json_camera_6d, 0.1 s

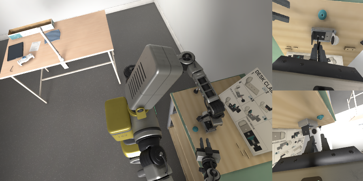R 388 286 939, 16 -57 81, -99 -5 16, 22. L 449 177 964, 31 47 83, -8 -86 51, 4. Base. Camera 1106, -11 -50 -86
{"right": {"position": [0.388, 0.286, 0.939], "rotation": [0.046, 0.822, 0.568, -0.986, -0.054, 0.159], "gripper": 0.022}, "left": {"position": [0.449, 0.177, 0.964], "rotation": [-0.948, 0.220, 0.228, -0.076, -0.857, 0.510], "gripper": 0.004}, "base": [0.000, 0.000, 0.000]}

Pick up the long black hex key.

{"right": {"position": [0.388, 0.285, 0.939], "rotation": [0.047, 0.822, 0.568, -0.986, -0.054, 0.159], "gripper": 0.022}, "left": {"position": [0.449, 0.174, 0.958], "rotation": [-0.948, 0.221, 0.229, -0.077, -0.857, 0.510], "gripper": 0.000}, "base": [0.000, 0.000, 0.001]}
